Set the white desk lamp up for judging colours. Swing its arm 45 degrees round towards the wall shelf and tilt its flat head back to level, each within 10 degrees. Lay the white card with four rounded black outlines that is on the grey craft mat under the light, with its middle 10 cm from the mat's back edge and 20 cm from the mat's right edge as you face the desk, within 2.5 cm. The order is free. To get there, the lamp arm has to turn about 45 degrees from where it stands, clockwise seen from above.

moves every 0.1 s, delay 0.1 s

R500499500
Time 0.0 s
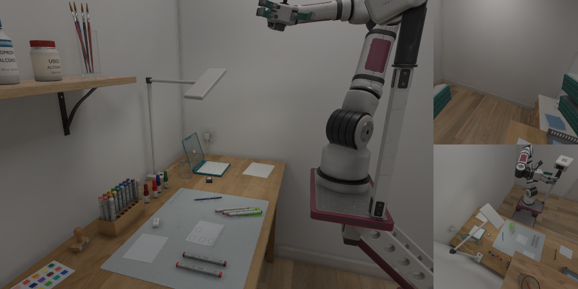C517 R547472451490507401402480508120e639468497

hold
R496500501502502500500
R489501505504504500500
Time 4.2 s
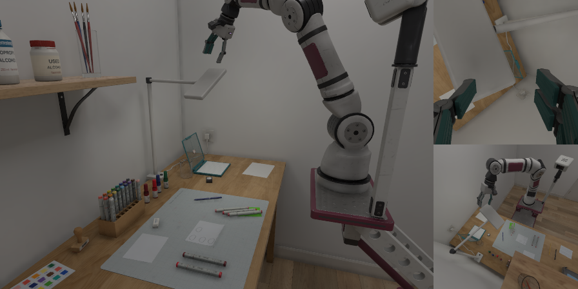C517 R497499572466588534438452562067e565468480

R503520502500501500460
R502520501500501500468
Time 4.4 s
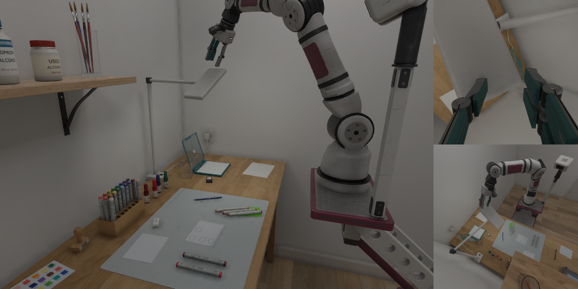C517 R498504573466588534438452562032e565467479

R503521502
R504520505
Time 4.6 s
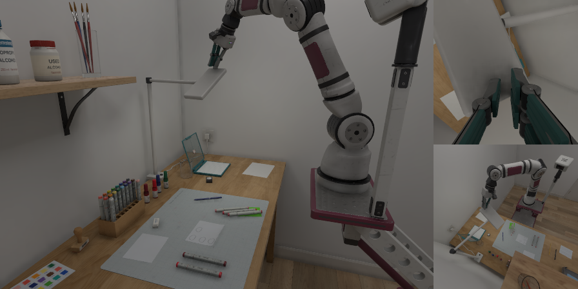C517 R498509573466587535439452562005e566467478

R506523506
R505524506
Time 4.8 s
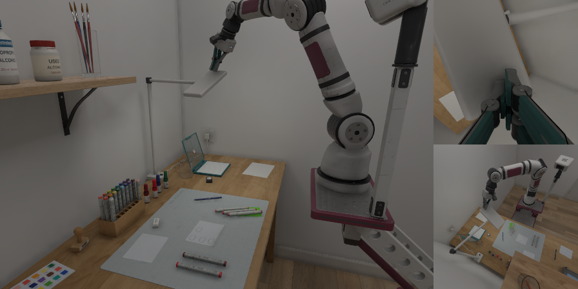C517 R499512574466587535439451562000e566467478

R504521504
R503516503
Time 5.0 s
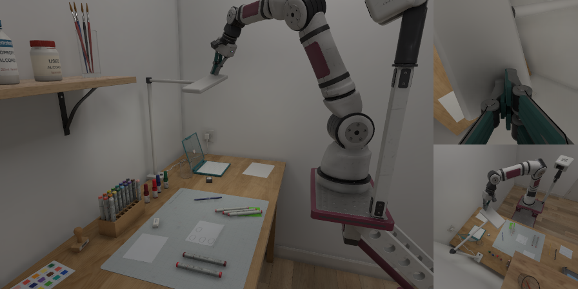C517 R500517575466587535439451562000e566467478

R505505506
R508495511499501499500
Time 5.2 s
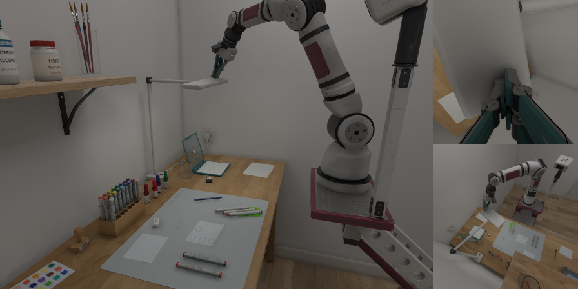C517 R500520576466587535439451562000e566467479

R514491520500502499500
R516491525500502500500
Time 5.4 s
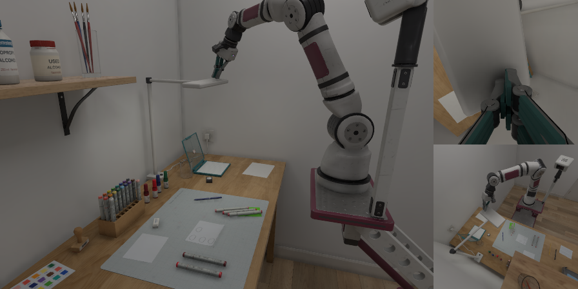C517 R502519578466588535439452563000e566468480

R517499525
R515510523500501500500
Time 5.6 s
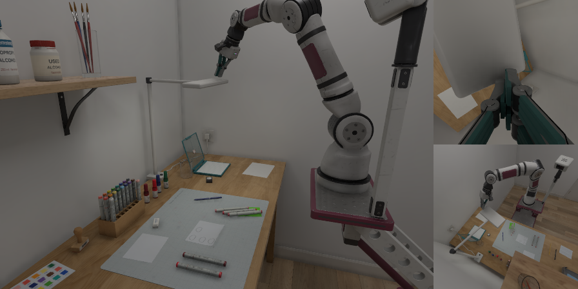C517 R505518584467588535440452564000e565468483

R509521513500502500500
R501524501
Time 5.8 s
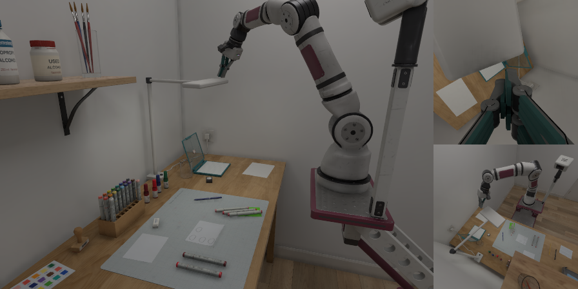C517 R508520589467588535440452564000e564470487

R495516488
R492504480501499500500
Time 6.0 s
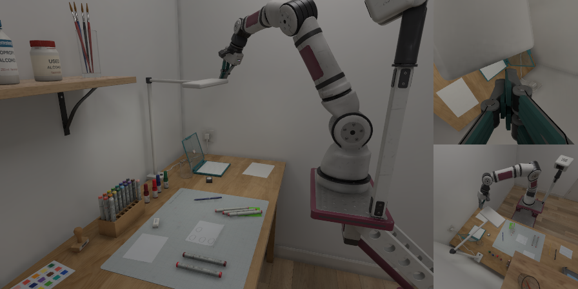C517 R509526590468588535441452565000e563470487

R491498474501497500500
R489498469500495500500
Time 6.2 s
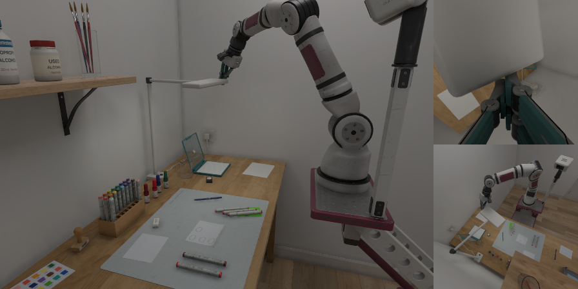C517 R507528586467587536441452564000e564469484

R487498463500493501500
R484498458500492501500
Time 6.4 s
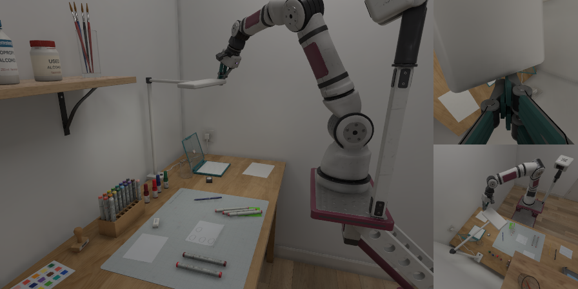C517 R505527580466587535439451562000e567467481

R480498454500491500500e513493480
R476498452500490500500
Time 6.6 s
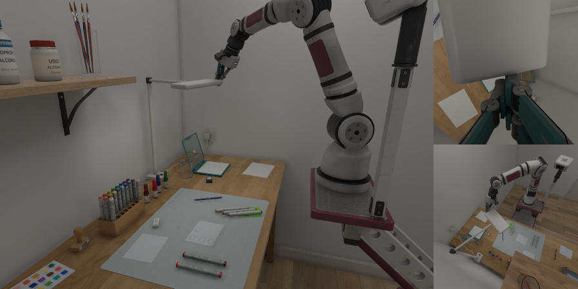C517 R501527571463587533436450558000e571465477

R473498453500489501500
R471497455500489501500
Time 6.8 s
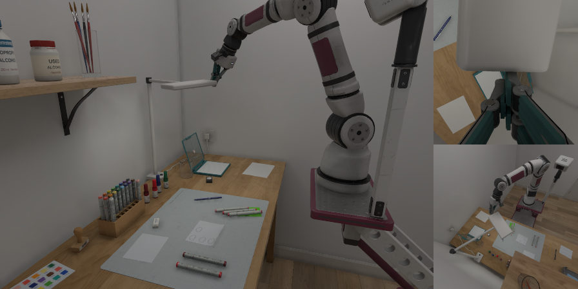C517 R496528561461587531432450554000e573464473

R468497456500490501500
R465497459500490501500
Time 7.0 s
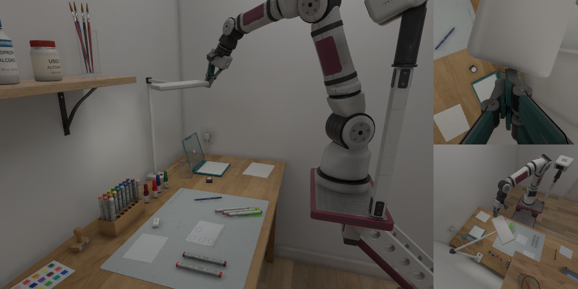C517 R490528552459587528428450548000e574463470

R464497462500490501500
R464497466500491501500
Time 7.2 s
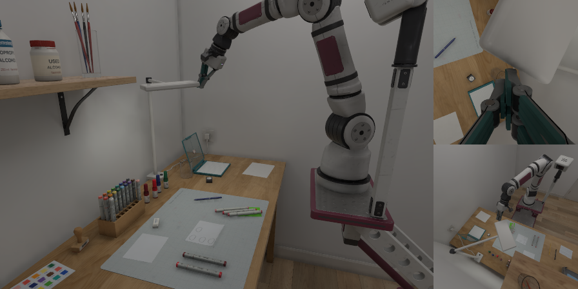C517 R482528543456586526425450542000e573463468

R467497472499493501500
R470498477499494501500
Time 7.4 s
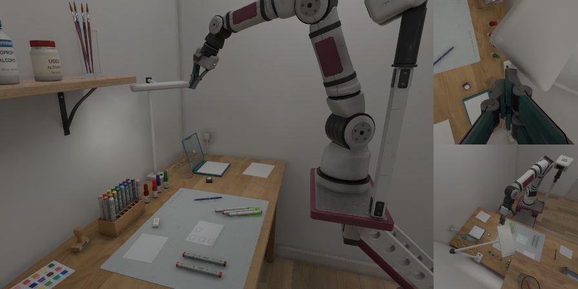C517 R474528536455586523422449537000e570465467

R477498484500496501500
R485497489500497501500
